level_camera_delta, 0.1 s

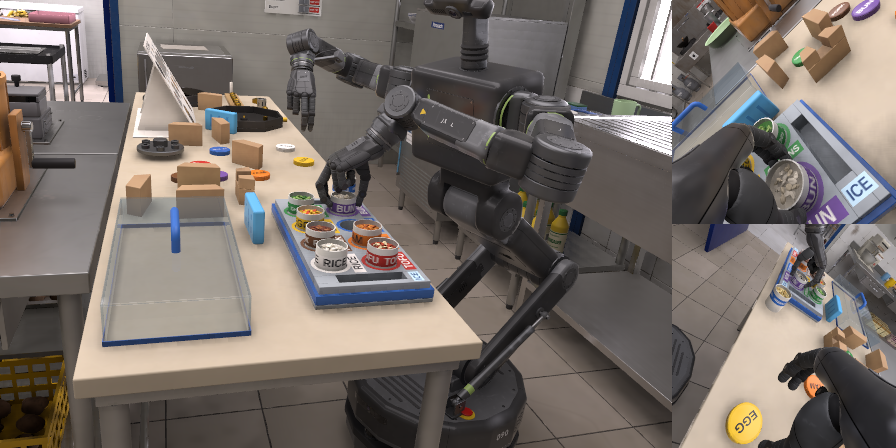R -54 341 1574, 1 100 0, 10 0 -100, 65, tips 15 7 125, 24 87 126, 6 87 126, -9 40 66, -22 39 59. L 46 396 1128, 0 100 -1, 99 0 14, 45, tips 15 -15 124, 23 -76 126, 6 -75 125, -10 -43 56, -22 -42 51. Base. Camera 457, 3 37 93, 100 -8 0

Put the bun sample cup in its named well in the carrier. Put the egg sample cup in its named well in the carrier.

R500500500500500500501t500500500i500500500m500500500r500500500l500500500 L500499500500500500501t500501500i500498500m500499500r500501500l500500500 B500500500
